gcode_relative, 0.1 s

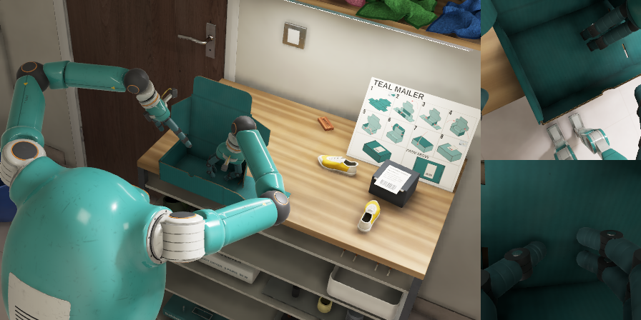R 547 -69 906, 3 31 -95, -25 92 29, 26, tips 0 -22 145, 12 22 146, -12 22 147. L 492 68 1052, 32 -34 -89, -45 -88 17, 126, tips 0 75 146, 12 -79 145, -12 -73 147. Base. Camera -824 -768 2261, 70 32 -64, 46 -89 6

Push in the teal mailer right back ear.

T1 G91 G1 X0.0 Y0.0 Z0.0 A0.0 B0.0 C0.0 S36.7
T2 G91 G1 X-1.4 Y-1.0 Z-6.4 A2.1 B1.0 C3.0 S126.1
